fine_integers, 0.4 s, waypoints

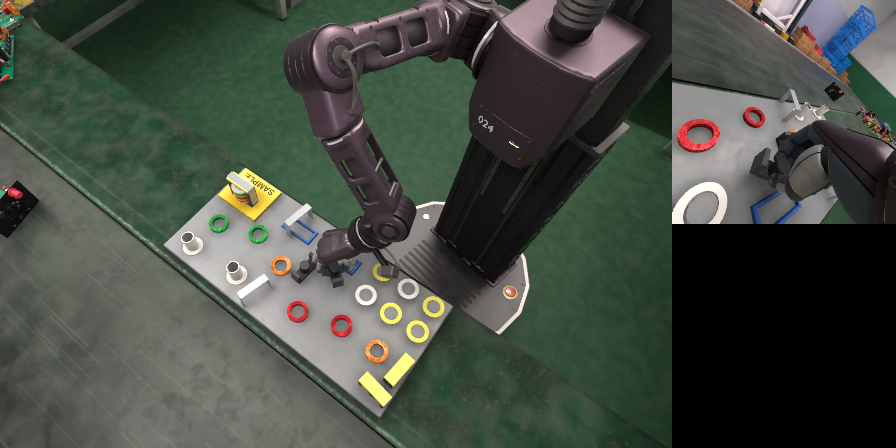R 454 -58 812, 0 0 -100, 78 -63 0, 13, tips 13 27 104, 20 52 105, 5 53 105, -8 34 52, -17 33 47. Base. Camera 675 208 1617, -31 -37 -87, -76 65 0
45377,-5770,81203,28378,13477,-42,1292,1277,2699,10362,1968,5243,10496,455,5259,10453,-817,3358,5160,-1745,3301,4664,0,0,0

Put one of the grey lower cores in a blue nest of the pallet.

42360,-7490,81541,24314,19897,-32,23,1485,4694,9555,1785,4024,10071,441,4249,10024,-814,3354,4897,-1765,3304,4394,-14,-3,1
